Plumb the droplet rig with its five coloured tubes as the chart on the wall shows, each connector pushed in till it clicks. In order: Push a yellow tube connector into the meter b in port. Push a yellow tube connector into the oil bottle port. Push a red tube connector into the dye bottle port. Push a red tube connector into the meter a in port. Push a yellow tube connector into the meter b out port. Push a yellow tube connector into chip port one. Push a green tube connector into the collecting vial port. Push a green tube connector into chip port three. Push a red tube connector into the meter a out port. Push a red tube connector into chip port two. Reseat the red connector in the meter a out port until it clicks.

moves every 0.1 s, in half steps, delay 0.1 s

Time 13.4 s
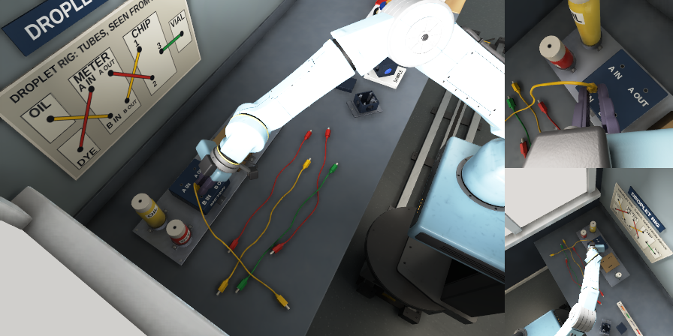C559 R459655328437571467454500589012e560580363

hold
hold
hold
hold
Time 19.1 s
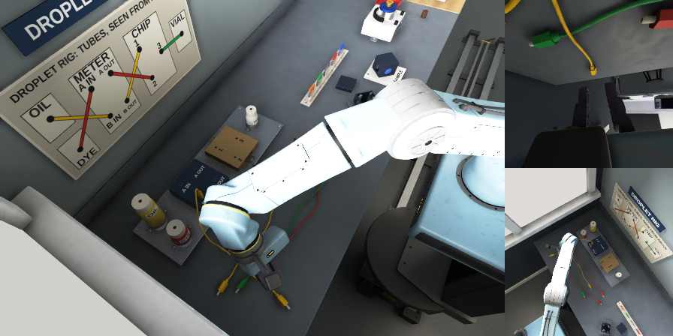C559 R499662275537579451573508568022e553592323

R505514489502502492500
R502506496
hold
R500500500
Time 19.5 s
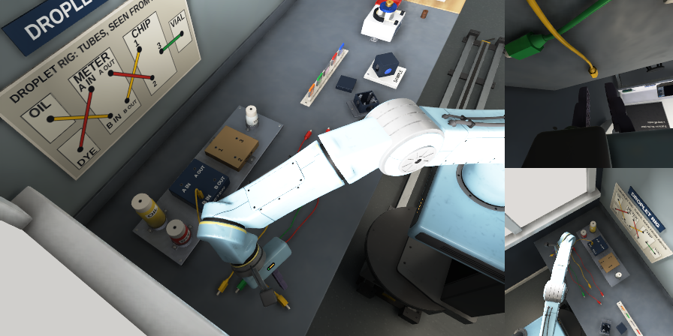C559 R500666271543577452575500566022e551597320

hold
hold
R504510495
R508520493500498500500
R512530488
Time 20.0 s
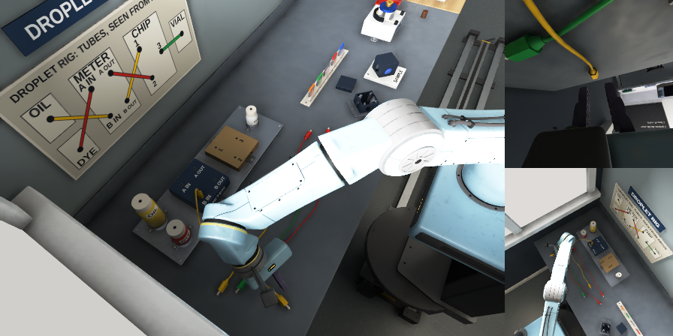C559 R501667271543577452575500567022e551597320

R510532487500498500500
R509524491500498500500
R504514495
hold
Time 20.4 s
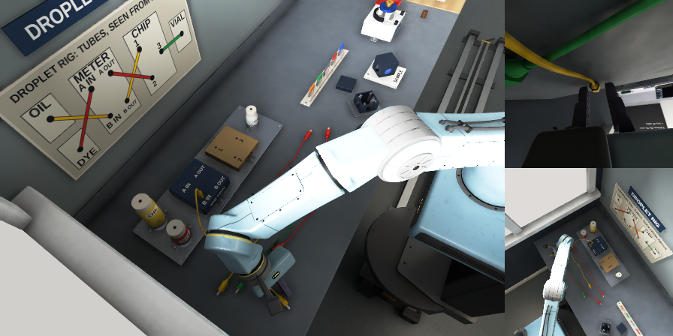C559 R503673269544577453574500568022e551599319

hold
R500500500500500500478
hold
hold
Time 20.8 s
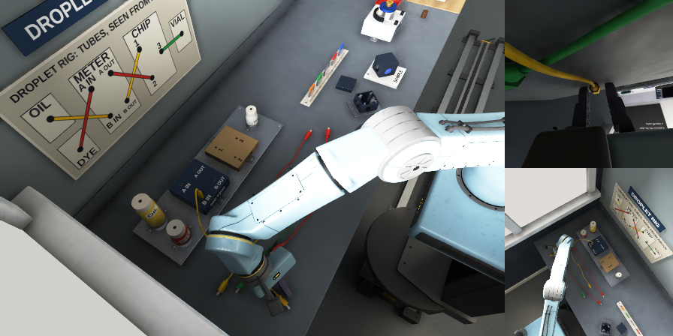C559 R503673268544577453574500568020e551600318

hold
hold
hold
hold
